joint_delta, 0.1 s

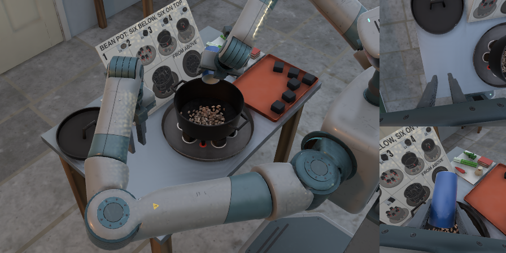R joints 119 6 -109 117 -99 92 -19, 569 -16 168, 56 -30 -77, -71 -64 -28, 59. L joints 102 63 -83 114 102 -103 53, 514 363 184, 1 -1 -100, -1 -100 0, 29. Torso joints 570. Base. Camera -74 797 1040, 45 -50 -74, -74 -67 0

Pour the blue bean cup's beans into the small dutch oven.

R454639565485555386410490 L500501500500500500499500 B500500500
